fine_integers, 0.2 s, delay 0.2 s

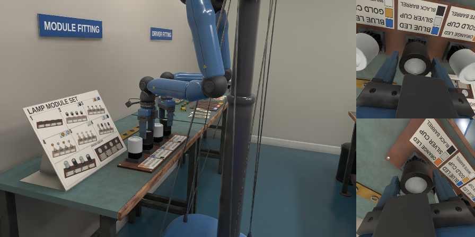R 262 -70 892, 0 0 -100, -77 63 0, 69. L 270 162 892, 0 0 -100, 7 100 0, 69. Base. Camera -236 1381 1314, 28 -93 -25, -95 -30 4
26174,-7034,89168,13434,-28379,-27,6948,27032,16204,89213,1041,31356,-61,6931,0,0,0

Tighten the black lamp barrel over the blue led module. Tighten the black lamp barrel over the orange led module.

26182,-7036,89154,22371,-22143,-51,6948,27034,16201,89196,-9748,29878,-133,6931,2,11,1
